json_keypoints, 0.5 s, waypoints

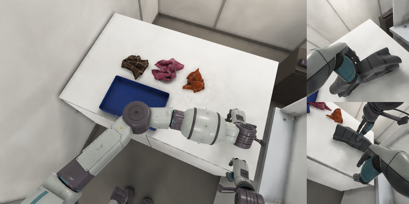R 555 -399 894, 0 0 -100, 100 0 0, 16, tips 21 33 153, 23 83 155, 9 54 93. L 784 -329 902, 0 0 -100, -98 -19 0, 42, tips 21 -20 154, 31 -82 155, 7 -82 156. Base. Camera 404 -83 1847, 30 20 -93, 45 -89 -4
{"right": {"points": [554.9, -399.2, 1014.2, 537.1, -398.7, 894.2, 573.0, -398.6, 894.2], "thumb": [21.4, 32.6, 153.1], "index": [22.9, 83.5, 155.0], "middle": [8.9, 54.4, 93.2]}, "left": {"points": [784.0, -329.0, 1021.7, 753.7, -334.4, 901.7, 814.5, -322.8, 901.8], "thumb": [21.5, -20.0, 153.7], "index": [31.1, -82.2, 155.4], "middle": [6.6, -82.3, 155.7]}, "base": [0.0, 0.0, 0.000]}

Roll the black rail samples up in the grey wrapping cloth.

{"right": {"points": [554.6, -399.9, 1014.4, 537.1, -398.8, 894.3, 573.4, -398.7, 894.5], "thumb": [21.6, 32.4, 153.4], "index": [22.7, 84.1, 155.1], "middle": [8.9, 54.5, 93.4]}, "left": {"points": [784.3, -298.0, 1025.6, 760.8, -302.1, 905.6, 807.4, -292.7, 905.6], "thumb": [24.5, -59.6, 143.5], "index": [29.1, -57.1, 147.3], "middle": [6.1, -68.9, 149.9]}, "base": [-0.1, -0.2, 0.000]}
